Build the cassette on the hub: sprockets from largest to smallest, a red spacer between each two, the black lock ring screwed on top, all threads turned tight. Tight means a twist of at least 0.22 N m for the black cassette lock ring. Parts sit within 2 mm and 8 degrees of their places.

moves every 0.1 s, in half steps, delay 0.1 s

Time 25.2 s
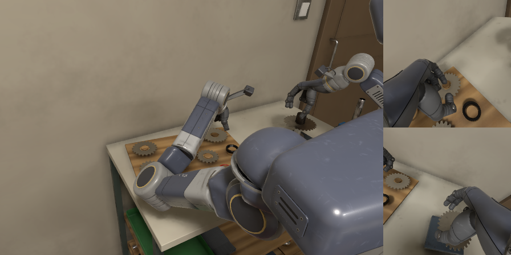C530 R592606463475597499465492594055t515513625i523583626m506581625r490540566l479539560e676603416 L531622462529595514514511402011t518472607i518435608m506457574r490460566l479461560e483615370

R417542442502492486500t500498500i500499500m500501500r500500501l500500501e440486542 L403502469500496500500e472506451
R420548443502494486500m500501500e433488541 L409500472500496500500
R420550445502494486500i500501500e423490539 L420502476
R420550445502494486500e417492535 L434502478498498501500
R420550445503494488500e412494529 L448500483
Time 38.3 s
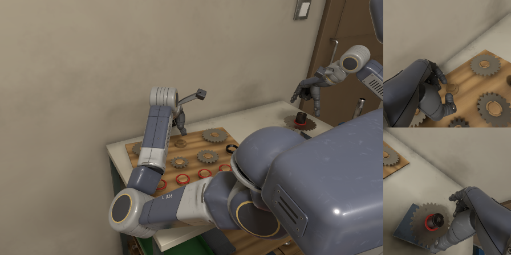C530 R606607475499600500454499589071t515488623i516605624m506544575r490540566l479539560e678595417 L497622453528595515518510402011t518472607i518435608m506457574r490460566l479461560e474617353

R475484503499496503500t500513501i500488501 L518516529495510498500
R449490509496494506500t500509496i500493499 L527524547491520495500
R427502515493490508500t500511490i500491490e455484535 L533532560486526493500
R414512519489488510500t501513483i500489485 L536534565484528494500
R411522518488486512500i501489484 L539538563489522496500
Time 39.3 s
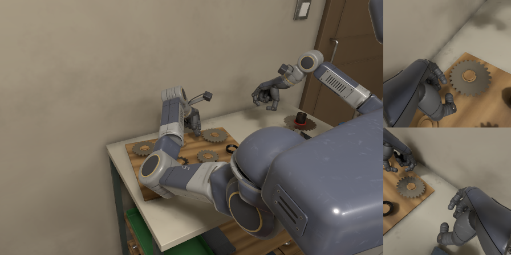C530 R569616483484597483437503577016t517525607i517569608m506544574r490540566l479539560e654597430 L513640476535594495493497400011t518472607i518435608m506457574r490460566l479461560e486610377

R422558517490488511500t500499499i501495498m500500499r500500499l500500499 L504516500
R423558515492488511500i500497500m500500501r499500500l501500500
R428558512495492507500t500501500i500499500m500500501
R438556510t500507498i501493498m500500499r500500499l500500499
R453554503t500502500i500499500m500501500r500500501l500500501
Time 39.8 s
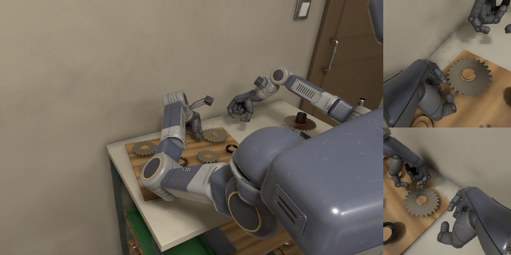C530 R547632487478593472429504570013t517527606i517566608m506543575r490540566l479539559e635601432 L513643477535594495493497400011t518472607i518435608m506457574r490460566l479461560e488612377

R472550498t500503499i500496499m500500499r500500499l500500499
R485540496t500498501i499503501m500500501r500500501l500500501 L501500497
R494526496
R498514496
hold
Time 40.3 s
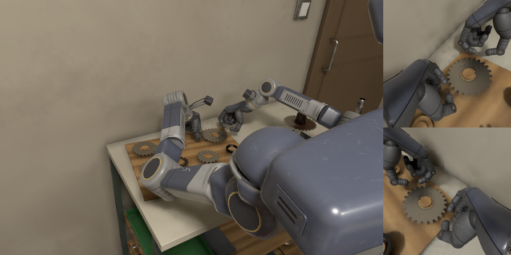C530 R541642487478594473429504570010t517529606i518565607m506543574r490540566l478539560e628605430 L513643476535594495493497400011t518472607i518435608m506457574r490460566l479461560e487612377

hold
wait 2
R501508497501500502500 L499506498
R501514497 L499512498
R501518497 L501518497
R501520497 L501520497
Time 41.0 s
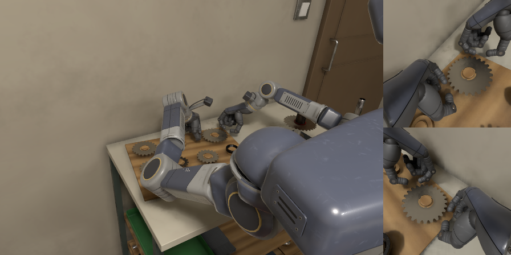C530 R541644487477594473429503570011t517529606i518565607m506543574r490540566l478539560e628607430 L513644476535594495493497400011t518472607i518435608m506457574r490460566l479461560e488612376

R501518497 L501518497
R499510498 L502512499
R496506495 L507506501e500494504
R489502492e493492503 L513504500i500499500
R487502491 L518504500
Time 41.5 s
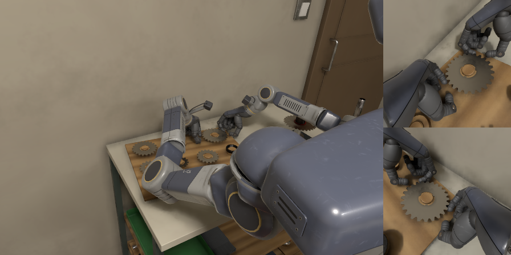C530 R540647487477593473429503570011t517529606i518565607m506543574r490540566l478539560e628608429 L513647477535594495493498400011t518472607i518436607m506457574r490460566l479461560e488613376

R487502491500502500500i500501501 L519504502502498499500
R492500493507512505500 L515502499509490500500
R494500492511520510500 L511502499513480500500i499499501
R494498492509524509500 L513500498511474499500
R492500493504526505500 L513502498506474499500
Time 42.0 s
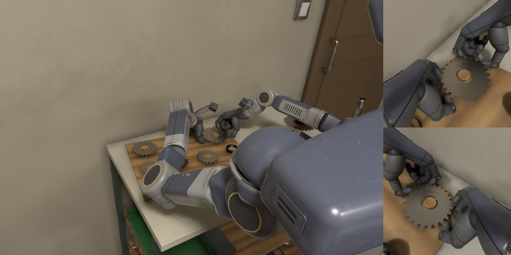C530 R537647485471594479435497576011t517529606i518566608m506544574r490540566l478539560e631610428 L517647478535594503501503400011t517472606i518434608m506457574r490460566l479461560e488616374

R492500493501526502500 L511502499503474501500
R495500494500524500500 L508502498500476500500
R498498496500516500500 L508500498500484500500
R499494498 L506496499
R499492498 L504492500t501500500
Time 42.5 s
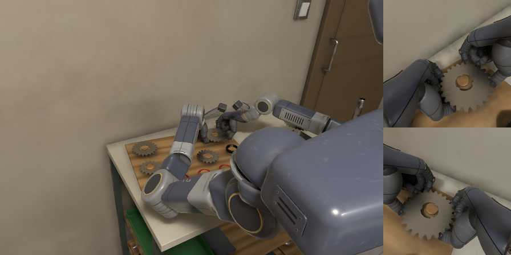C530 R535647484466593488453494588011t517528606i518566608m506544574r490540566l478539560e632613427 L519647478533594513523506403012t517472606i517434608m506457574r490460566l479461560e488620371

R498490496 L504490498
Rt502500500i500499499 L504492498
Lt502500500
hold
hold
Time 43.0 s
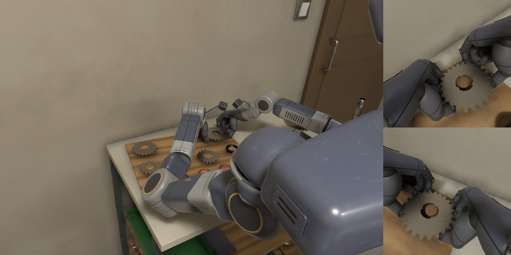C530 R535645484466593488453494588011t517528606i518566608m506544574r490540566l478539560e632612427 L519646478533594513523506403012t517472606i517434608m506456574r490460566l479461560e488619371

hold
R498488496 L504488498
R500476496e498480510 L504474498
R500454496500502500500 L504452500500502500500t501499500e489470514
R505438496502504499500 L507436501500506500500m500500501
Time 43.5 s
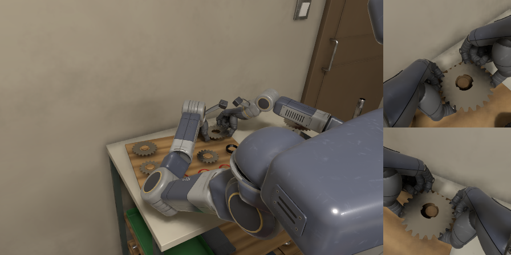C530 R535643484466593488453494588011t517528606i518566607m506544574r490540566l478539560e633611428 L519643478533594513523506403012t517472607i517434608m506456574r490460566l479461560e488618372

R517430494500508500500 L519430502501510502500
R531432492500512500500 L534430501501514502500
R548442490500516500500 L552440502501516502500i500501499
R563454488500516500500e547488500 L565452502503518501500
R570462489501516502500t501500501i500500501e554490496 L572460503502518499500
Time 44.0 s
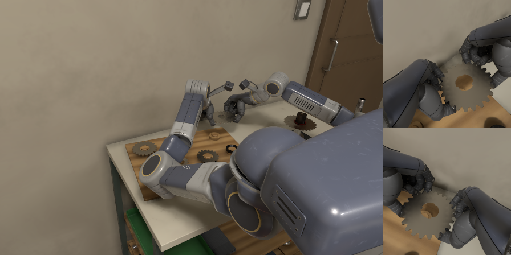C530 R542626483465593492462494592011t518528606i518565607m506544574r490540566l478539560e638605430 L525626479533594510514506401012t517472607i517434608m506457575r490460566l479461560e487610378

R573466490500516500500 L574462502500518500500t501499499
R573466490500516500500 L574464502501518502500
R570466489500516500500 L573464500501518502500m500500499e526466532
R572470488500516500500i500500499 L573466500500516500500t501499500e528466531
R572474488502516499500t501501499 L576472501502516499500e535474532
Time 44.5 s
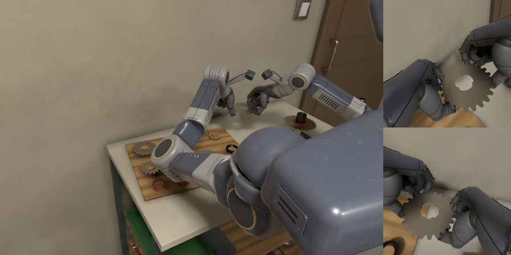C530 R562616482463593498477493597012t518527607i518566608m506544574r490540566l478539560e653605427 L544616480534594505497507400012t517472606i517434608m506457575r490460566l479461560e494603386

R574480489500516500500t500502499 L578478500503518501500e539478530
R576486488500516500500 L578484500501518502500e542478528
R577492490499516498500 L580492500501516502500m500500501e547480529
R577498490499516498500 L580496501502516499500e547484524
R576500488500516500500t501501499 L580500500502516499500e549484523
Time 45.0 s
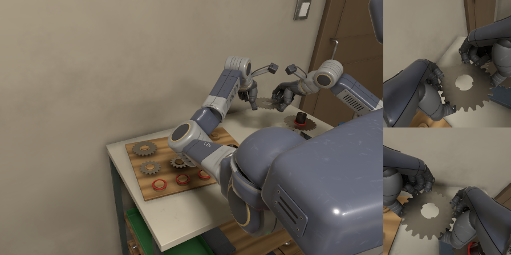C530 R583611480462592505493492599012t517528607i518566608m506544574r490540566l478539560e666606421 L565611480534594500481507402012t517472606i517434608m506456574r490460566l479461560e504597394

R576502488500516500500 L581500499503516501500
R576502488500516500500 L581498499503516501500
R574502489500516500500e536508465 L580500500501516502500
R571502490499514498500e535504468 L575500500501514502500
R562504490499510498500e527508469 L568502498502512499500
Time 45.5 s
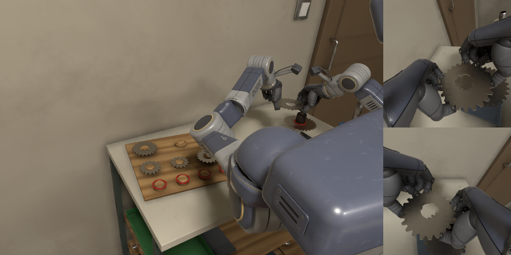C530 R604611477462592512509491599011t517528606i518566608m506544574r490540566l478539560e677611411 L587611481533594496466508406012t517472606i517434608m506456574r490460566l479461560e518593399

R545516492500506500500e517516470 L549516496502508499500
R526528494500504500500e510518475 L530526497502504499500
R510532497499502498500 L514530498
R501528497 L503528496
R496522497t502501500 L500522496
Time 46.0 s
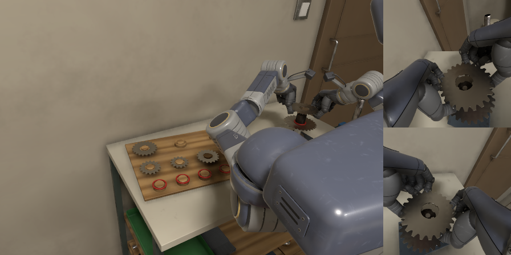C530 R616616476463592514516491598011t517528606i518566608m506544574r490540566l478539560e682616402 L599615481533594494460508409012t517472606i517434608m506456574r490460566l479461560e527593400

R496516497 L498514496i500500501
L500508496
hold
Rt501501500 Lt501499500i500501499
Lm499500500
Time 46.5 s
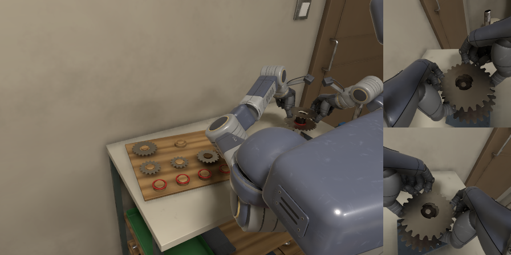C530 R616619476463592514516491598011t518528606i518566608m506544574r490540566l478539560e682618400 L599619481533594494460508409012t518472606i517434608m506456574r490460566l479461560e526595400

hold
R492504497504500498500 L497502499504502500500
R489506496505500497500 L496504497506502499500
R492504497504500498500t501501500 L496504497
hold
Rm500499500 L501500497503500501500m500500501
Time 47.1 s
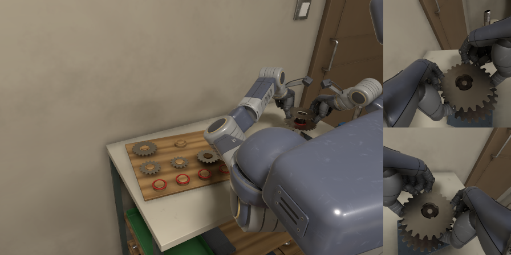C530 R615620477464592517516488598011t517528606i518566608m506544574r490540566l478539560e681619400 L598619481533594496459511410012t518472607i517434608m505456574r490460566l479461560e525597399

Lm501500501
L500500496500500500500
Rt501501500
hold
R496502497499498498500 L500502496500498500500
R495504498499496498500 L500504496500496500500
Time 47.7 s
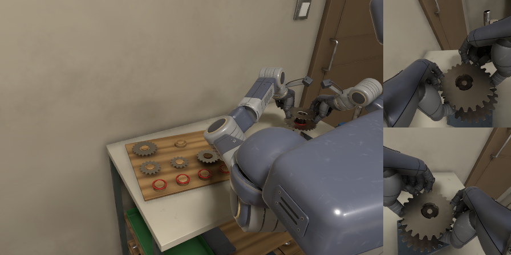C530 R615620477464592517516488598011t517528607i518566608m506543574r490540566l478539560e681619400 L598619481533594497459511410011t518472607i517434608m506456574r490460566l479461560e525597399

R495506498m500501500 L500506496
R495508498499498498500 L500506496
R496510497 L500508496
R496512497m500500501 L500512496t500499499m500501500
R496514497 L501514497
